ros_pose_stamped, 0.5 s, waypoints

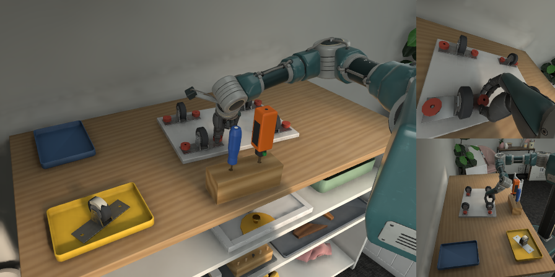R 550 -211 41, 9 5 -99, 41 -91 -1, 22, tips 14 29 124, 24 65 125, 6 66 125, -9 41 57, -21 40 52. Base. Camera 128 501 557, 46 -71 -54, -83 -55 3
pose: {position: {x: 0.5501, y: -0.2111, z: 0.0414}, orientation: {x: -0.976, y: -0.212, z: -0.051, w: 0.014}}
gripper: {position: 0.0216}
thumb: {thumb_x: 0.0143, thumb_y: 0.0292, thumb_z: 0.1238}
index: {index_x: 0.0242, index_y: 0.0653, index_z: 0.1254}
middle: {middle_x: 0.0063, middle_y: 0.0663, middle_z: 0.1254}
ring: {ring_x: -0.0095, ring_y: 0.0406, ring_z: 0.0575}
little: {little_x: -0.0213, little_y: 0.0403, little_z: 0.0520}
base: {forward: 0.0000, left: 0.0000, turn_left: 0.000}

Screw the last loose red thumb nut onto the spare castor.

pose: {position: {x: 0.5503, y: -0.2111, z: 0.0408}, orientation: {x: -0.985, y: -0.165, z: -0.048, w: 0.007}}
gripper: {position: 0.0265}
thumb: {thumb_x: 0.0145, thumb_y: 0.0265, thumb_z: 0.1239}
index: {index_x: 0.0246, index_y: 0.0685, index_z: 0.1252}
middle: {middle_x: 0.0056, middle_y: 0.0694, middle_z: 0.1255}
ring: {ring_x: -0.0095, ring_y: 0.0396, ring_z: 0.0580}
little: {little_x: -0.0213, little_y: 0.0393, little_z: 0.0525}
base: {forward: 0.0001, left: 0.0000, turn_left: 0.000}
